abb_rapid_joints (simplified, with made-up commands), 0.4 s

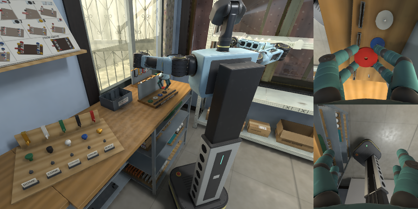R joints 125 84 -112 132 -79 97 1, 347 -303 270, 0 0 -100, -68 -73 0, 112, tips 19 -66 131, 19 66 131, -19 66 131, -19 -66 131. L joints 88 44 -103 99 -94 76 102, 481 177 116, 0 1 -100, 69 72 1, 25, tips 18 21 130, 19 -20 131, -19 -21 131, -19 22 131. Torso joints 818. Base. Camera -667 566 676, 82 -23 -52, -27 -96 0
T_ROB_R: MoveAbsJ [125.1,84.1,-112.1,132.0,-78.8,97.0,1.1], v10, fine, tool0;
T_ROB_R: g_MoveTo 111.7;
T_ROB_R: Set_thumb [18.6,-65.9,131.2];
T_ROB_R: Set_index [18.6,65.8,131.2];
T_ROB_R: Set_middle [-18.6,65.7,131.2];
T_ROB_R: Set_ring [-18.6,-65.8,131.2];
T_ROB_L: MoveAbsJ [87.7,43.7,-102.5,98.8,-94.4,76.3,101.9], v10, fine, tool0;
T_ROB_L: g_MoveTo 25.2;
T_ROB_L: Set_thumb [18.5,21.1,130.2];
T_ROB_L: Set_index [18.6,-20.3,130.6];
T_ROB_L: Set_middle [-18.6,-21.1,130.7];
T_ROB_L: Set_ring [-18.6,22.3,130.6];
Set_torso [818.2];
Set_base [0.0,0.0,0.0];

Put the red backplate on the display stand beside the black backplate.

T_ROB_R: MoveAbsJ [125.1,83.4,-112.1,132.0,-78.6,96.9,1.7], v300, fine, tool0;
T_ROB_R: Set_index [18.6,65.7,131.2];
T_ROB_R: Set_ring [-18.6,-65.7,131.2];
T_ROB_L: MoveAbsJ [87.6,44.1,-102.5,98.7,-94.4,76.0,101.5], v400, fine, tool0;
T_ROB_L: g_MoveTo 10.6;
T_ROB_L: Set_thumb [18.9,13.8,128.1];
T_ROB_L: Set_index [19.6,-9.3,127.6];
T_ROB_L: Set_middle [-17.6,-8.8,126.7];
T_ROB_L: Set_ring [-17.6,8.8,125.9];
Set_base [7.2,-56.0,-8.8];
